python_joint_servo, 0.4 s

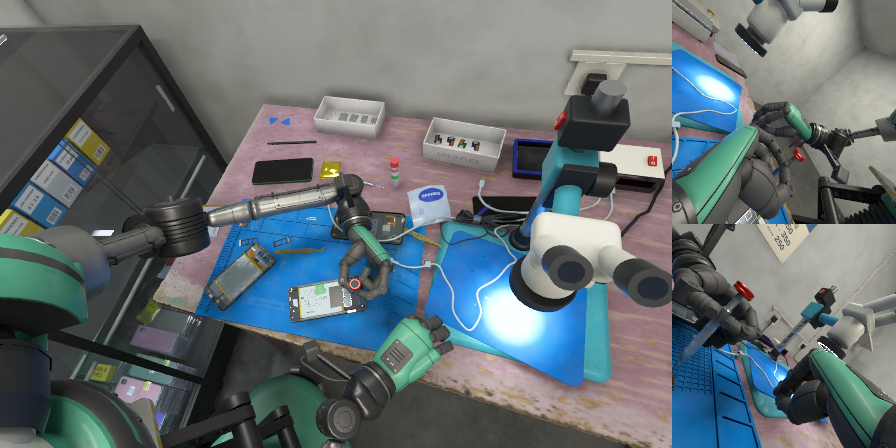R joints 24 21 -61 106 -42 -53 67, 495 46 50, 61 10 -79, 76 24 61, 0, tips 13 40 123, 21 48 125, 4 50 125, -12 51 122, -28 53 109. L joints 39 35 -38 61 128 -96 -19, 409 146 86, -81 -57 -15, -58 82 3, 0, tips 19 -38 106, 19 -54 107, 7 -45 63, -10 -43 56, -22 -41 51. Torso joints 245. Camera 362 -77 694, 13 52 -84, 88 -45 -15
right.servo_j([0.418, 0.361, -1.072, 1.848, -0.728, -0.930, 1.169])
right.gripper.move(0.000)
right.move_thumb(0.013, 0.040, 0.123)
right.move_index(0.021, 0.048, 0.125)
right.move_middle(0.004, 0.050, 0.125)
right.move_ring(-0.012, 0.051, 0.122)
right.move_little(-0.028, 0.053, 0.109)
left.servo_j([0.674, 0.615, -0.669, 1.066, 2.228, -1.667, -0.333])
left.gripper.move(0.000)
left.move_thumb(0.019, -0.038, 0.106)
left.move_index(0.019, -0.054, 0.107)
left.move_middle(0.007, -0.045, 0.063)
left.move_ring(-0.010, -0.043, 0.056)
left.move_little(-0.022, -0.041, 0.051)
torso.move(0.245)

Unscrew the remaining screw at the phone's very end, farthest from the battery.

right.move_thumb(0.015, 0.042, 0.123)
right.move_index(0.022, 0.050, 0.125)
left.servo_j([0.679, 0.607, -0.672, 1.052, 2.225, -1.670, -0.339])
left.move_thumb(0.020, -0.053, 0.097)
left.move_index(0.022, -0.039, 0.097)
left.move_ring(-0.011, -0.043, 0.056)
left.move_little(-0.021, -0.041, 0.052)
